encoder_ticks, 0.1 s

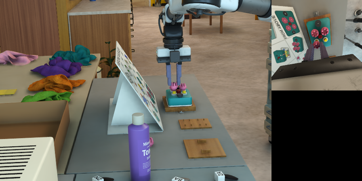R joints -17 105 101 122 83 73 -1, 541 -277 93, 0 0 -100, -98 20 0, 20. Torso joints 575. Base. Camera 1008 1079 497, -23 -93 -29, -97 25 -4
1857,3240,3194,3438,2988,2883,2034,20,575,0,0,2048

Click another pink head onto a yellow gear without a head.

1860,3234,3202,3438,3001,2878,2044,11,576,0,0,2048
